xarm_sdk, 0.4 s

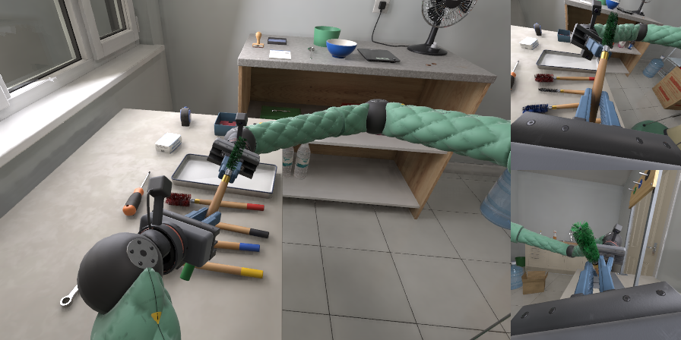R 810 -123 235, -12 96 23, 94 4 34, 11. L 821 -36 199, -16 -89 -42, -98 18 0, 16. Camera 680 309 577, 14 -79 -59, -98 -20 4
right.set_servo_cartesian([809.7, -122.5, 234.7, 55.3, -65.9, -140.3])
right.set_gripper_position(83)
left.set_servo_cartesian([821.2, -36.5, 198.7, 180.0, -65.3, -100.1])
left.set_gripper_position(127)

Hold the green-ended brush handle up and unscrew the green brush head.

right.set_servo_cartesian([817.2, -118.7, 242.2, 104.5, -33.6, -149.6])
right.set_gripper_position(0)
left.set_servo_cartesian([821.1, -35.7, 199.0, 180.0, -65.3, -100.5])
left.set_gripper_position(0)
